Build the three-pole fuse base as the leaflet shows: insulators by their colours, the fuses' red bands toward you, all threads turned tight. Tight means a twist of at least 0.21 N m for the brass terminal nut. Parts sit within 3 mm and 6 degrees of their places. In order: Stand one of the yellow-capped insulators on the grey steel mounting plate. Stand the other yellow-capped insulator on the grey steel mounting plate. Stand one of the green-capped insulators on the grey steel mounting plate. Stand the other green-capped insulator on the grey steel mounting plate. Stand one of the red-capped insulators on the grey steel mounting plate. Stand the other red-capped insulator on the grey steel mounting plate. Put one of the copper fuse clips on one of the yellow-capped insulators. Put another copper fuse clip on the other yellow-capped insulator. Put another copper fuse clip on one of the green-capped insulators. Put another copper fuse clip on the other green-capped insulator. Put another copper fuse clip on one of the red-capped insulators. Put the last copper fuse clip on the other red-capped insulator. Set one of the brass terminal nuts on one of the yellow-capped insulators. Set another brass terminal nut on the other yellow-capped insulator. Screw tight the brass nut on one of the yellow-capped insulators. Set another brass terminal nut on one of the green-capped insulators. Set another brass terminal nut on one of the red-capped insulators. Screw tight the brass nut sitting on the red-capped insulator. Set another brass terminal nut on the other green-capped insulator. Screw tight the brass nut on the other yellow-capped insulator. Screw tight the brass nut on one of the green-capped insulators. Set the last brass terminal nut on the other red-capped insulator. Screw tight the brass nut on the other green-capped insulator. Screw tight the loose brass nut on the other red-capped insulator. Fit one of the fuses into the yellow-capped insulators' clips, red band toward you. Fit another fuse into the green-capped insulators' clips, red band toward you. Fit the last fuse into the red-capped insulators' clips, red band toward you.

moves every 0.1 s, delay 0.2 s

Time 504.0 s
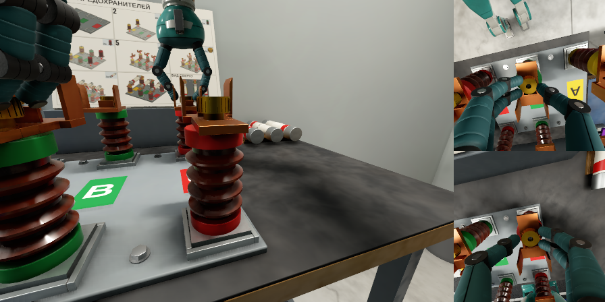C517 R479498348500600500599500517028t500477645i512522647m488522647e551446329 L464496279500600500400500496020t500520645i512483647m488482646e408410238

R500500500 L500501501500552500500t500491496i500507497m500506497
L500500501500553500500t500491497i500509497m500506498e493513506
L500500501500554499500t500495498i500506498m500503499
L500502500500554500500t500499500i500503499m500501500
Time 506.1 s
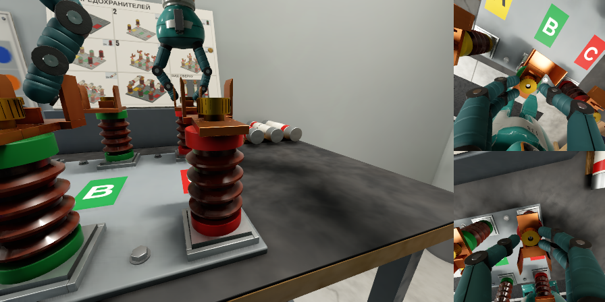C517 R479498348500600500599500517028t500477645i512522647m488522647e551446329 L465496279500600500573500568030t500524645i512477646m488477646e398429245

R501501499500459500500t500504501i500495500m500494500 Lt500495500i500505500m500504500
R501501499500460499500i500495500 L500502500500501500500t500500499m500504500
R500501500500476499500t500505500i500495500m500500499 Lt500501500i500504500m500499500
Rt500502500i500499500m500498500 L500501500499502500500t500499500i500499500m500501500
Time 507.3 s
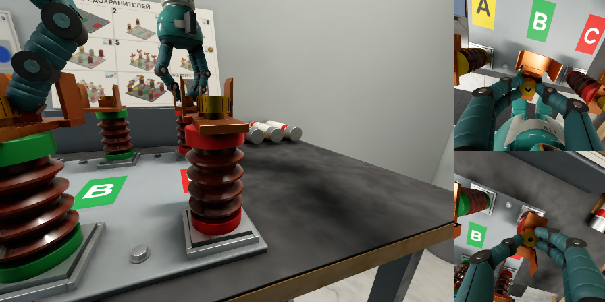C517 R479498348500600500576500565017t500482645i512516646m488517646e551447329 L464497279500600500591500542017t500517645i512484646m488482646e398431246

R500500499500521500500t500523489i500487495 L500500499500512500500
R500500500500516500500t500526487i500485493m500474489 L500500499500509500500i500519492m500525489
R500500500500511500500t500529484i500483492m500472487 L500500499500506500500
R500500500500508501500t500529485 L500500499500505500500
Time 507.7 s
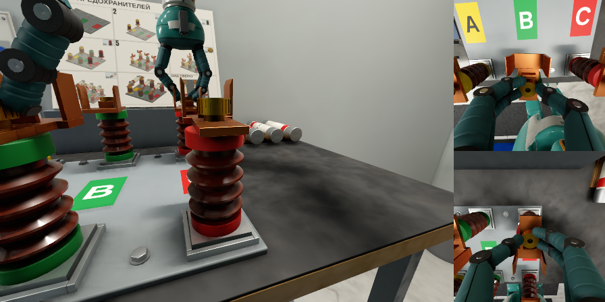C517 R479499348500600500595500532016t500483645i512512645m488518647e551447329 L464497279500600500598500518015t500517645i512487645m488482646e397433247

R500500499500506501500
R500499499500505500500
hold
hold
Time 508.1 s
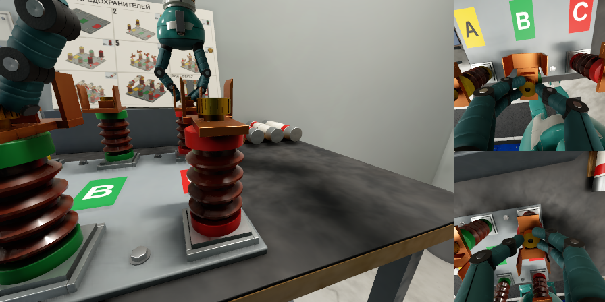C517 R479499348500600499598500520015t500483644i512512645m488518647e551447329 L464497279499600499599501512015t500517645i512486645m488482646e397433247

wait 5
R500498499t500515494i500491497m500485495 Lt500484493i500510496m500513495
Rt500501500i500499500m500499500 L500499499t500501500i500501500m500501500
Rt500499500i500502500m500501500 Lt500502500i500499500m500499500
Rt500497500i500503500m500502500 Lt500502500i500497500m500497500
Rt500497499i500503499m500503499 Lt500502500i500495500m500496500
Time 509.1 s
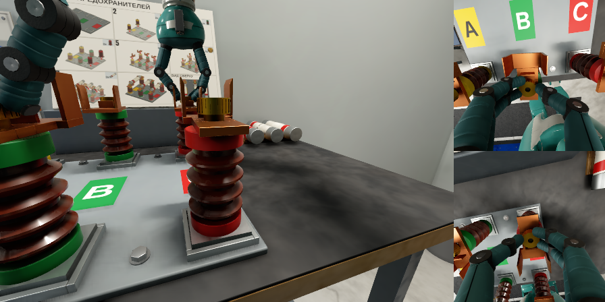C517 R479499348500600499598500518016t500482645i512513646m488519647e551447329 L464497279500600499599501512017t500518645i512486645m488482647e397433247

Lm500496500
Ri500502500 Lt500502499i500496500m500498500
Ri500501500m500501500 Li500498500
Li500499500
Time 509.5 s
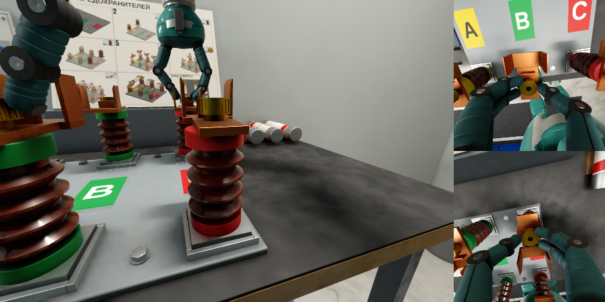C517 R479498348500600499599500517023t500479644i512517645m488522647e551447329 L464497279500600499599500511024t500522646i512482646m488478647e397433247

R500500500 Li500498500
Lt500501501i500498501
Li500498501
hold
R500501500 Li500499500
Ri500499499
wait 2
Ri500499500 L500491500
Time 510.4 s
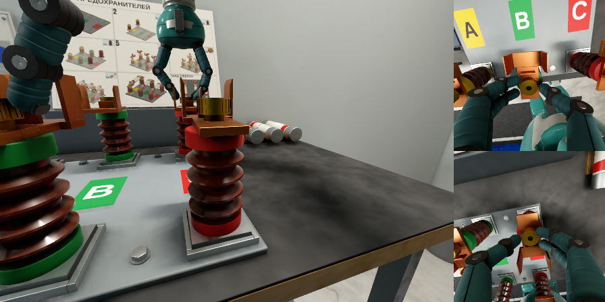C517 R480498348500600499599500517025t500478644i512518645m488523647e551447329 L464497279500600500599500511029t500524646i512478646m488477647e397433247

L498481498
L488475490
L477474481
R499500500 L464478471e473493456
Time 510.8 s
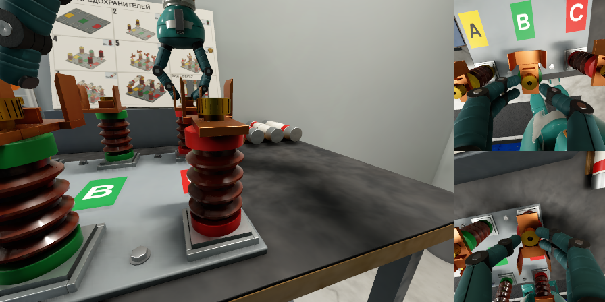C517 R480498348500600499599500517025t500478644i512518645m488523647e551447329 L463492278500600500599500511029t500524646i512478646m488477647e397431246

Re500496499 L455483464e468497443
L452489460
L451491460
Ri500499500 L452493460
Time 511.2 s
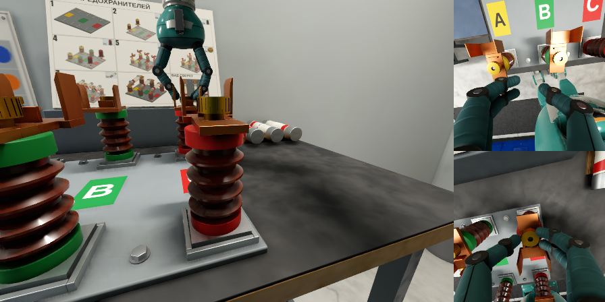C517 R480498348500600499599500517025t500478644i512518645m488523647e551446329 L447483264500600500599500511029t500524646i512478646m488477647e386429227

L451493460
L451492460
Ri500498500 L451492460
L451492460
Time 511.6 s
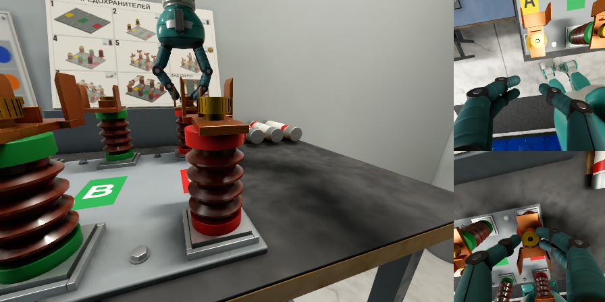C517 R479498348500600499599500517025t500478644i512518645m488523647e551446329 L426479247500600500599500511029t500524646i512478646m488477647e377434196

L451492460
Ri500498500 L453492462e518516446
L456493465e517516458
L467495474e513512472
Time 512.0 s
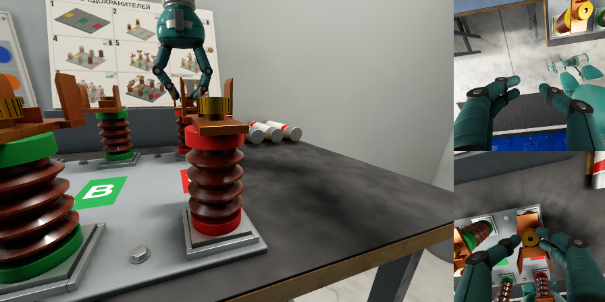C517 R479498348500600499599500517025t500478644i512517646m488523647e551446329 L404476229500600500599500511029t500524646i512478646m488477647e381441165

L479497483e509506483
L489499492e505501492
hold
L500500501500500500500
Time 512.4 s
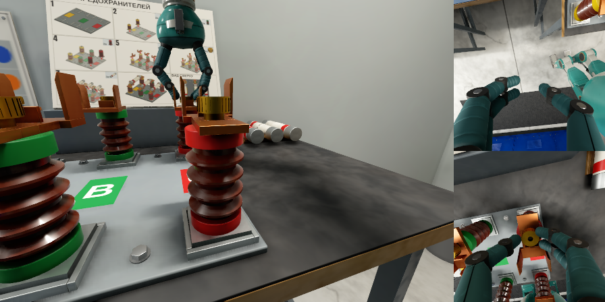C517 R479498348500600499599500517025t500478644i512517646m488523647e551446329 L392474218500600500599500511029t500524646i512478646m488477647e387446151

hold
R500500500500497500500
R500500499501483500500i500499499
R500500499501467500500t500501501i500501500m500496500
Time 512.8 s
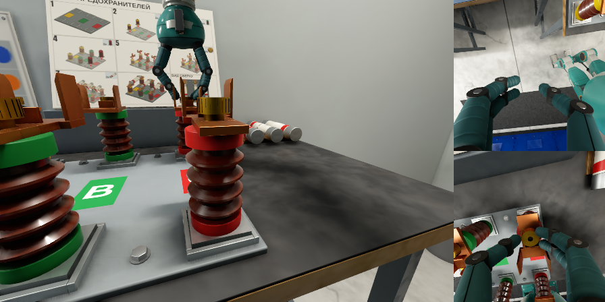C517 R479498348500600499598500518025t500478644i512517646m488523647e551446329 L392474218500600500599500511029t500524646i512478646m488477647e388446150

R500500500500459500500t500502501i500502501m500495500
R500501500499461500500i500502501m500495500
R500502500500477500500t500504501m500495500
Rt500499500m500498500
